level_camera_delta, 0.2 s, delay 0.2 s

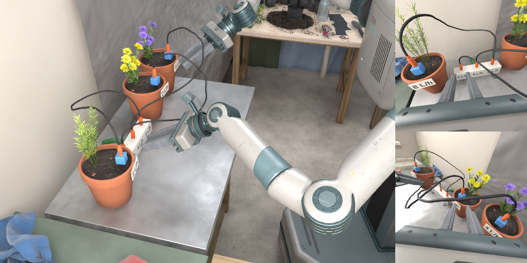R -55 684 1209, -79 49 -36, -42 0 91, 30. L -152 763 884, -81 53 25, 30 1 95, 30. Base. Camera 879, -1 63 77, 100 1 0

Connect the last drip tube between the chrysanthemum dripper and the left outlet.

R579493537500500500500 L521490494500500500500 B500500500
